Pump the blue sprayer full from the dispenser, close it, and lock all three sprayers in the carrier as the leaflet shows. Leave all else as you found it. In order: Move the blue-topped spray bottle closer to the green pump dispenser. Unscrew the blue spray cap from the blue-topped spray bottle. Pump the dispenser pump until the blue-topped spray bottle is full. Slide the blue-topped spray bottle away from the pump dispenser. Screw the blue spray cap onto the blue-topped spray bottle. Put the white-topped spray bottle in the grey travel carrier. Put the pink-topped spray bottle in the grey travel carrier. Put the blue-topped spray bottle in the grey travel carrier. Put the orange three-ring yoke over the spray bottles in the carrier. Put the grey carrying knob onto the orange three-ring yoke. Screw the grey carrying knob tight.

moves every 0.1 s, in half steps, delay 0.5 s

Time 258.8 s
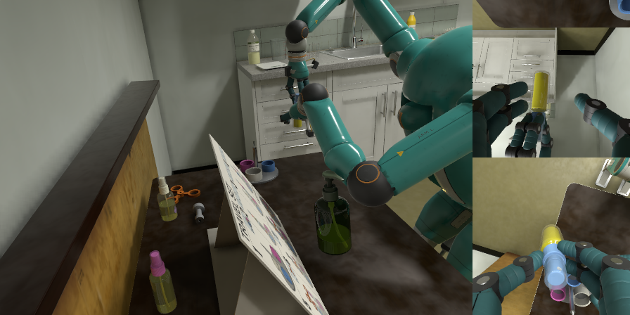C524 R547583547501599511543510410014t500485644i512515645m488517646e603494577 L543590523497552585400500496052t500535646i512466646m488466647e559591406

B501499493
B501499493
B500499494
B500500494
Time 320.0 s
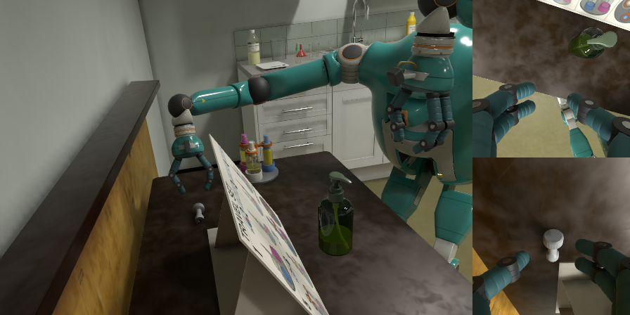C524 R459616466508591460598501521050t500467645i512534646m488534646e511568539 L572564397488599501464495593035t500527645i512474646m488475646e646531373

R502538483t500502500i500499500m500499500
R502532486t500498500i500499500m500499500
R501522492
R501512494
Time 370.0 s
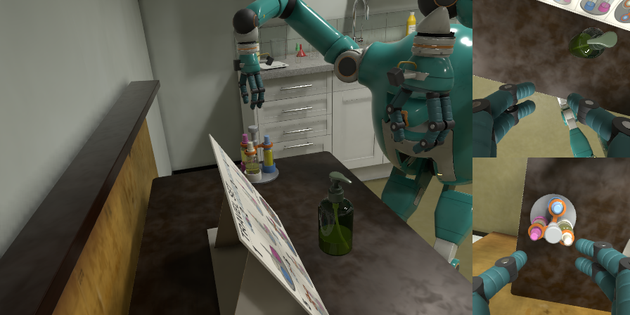C524 R506571517500600500540501408054t500464646i512535647m488535647e544503580 L572564397488599501464495593035t500527645i512474646m488475646e646531373

hold
hold
hold
hold
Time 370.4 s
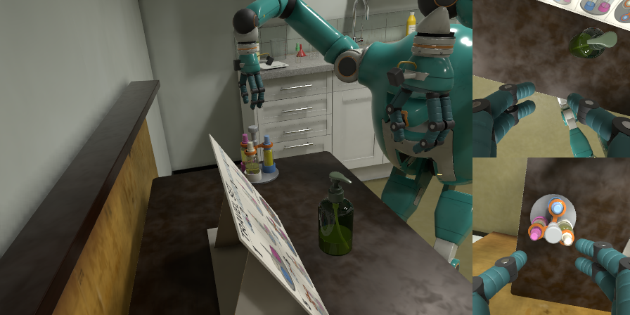C524 R506571517500600500540501408054t500464646i512535647m488535647e544503580 L572564397488599501464495593035t500527645i512474646m488475646e646531373

hold
hold
hold
hold
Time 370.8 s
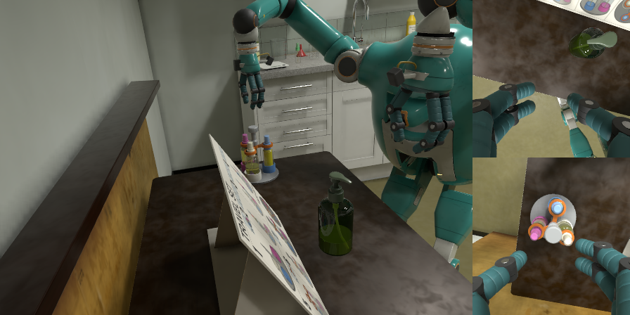C524 R506571517500600500540501408054t500464646i512535647m488535647e544503580 L572564397488599501464495593035t500527645i512474646m488475646e646531373

hold
hold
hold
hold
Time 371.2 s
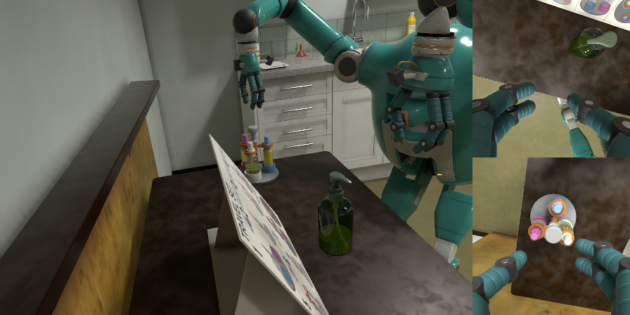C524 R506571517500600500540501408054t500464646i512535647m488535647e544503580 L572564397488599501464495593035t500527645i512474646m488475646e646531373

done
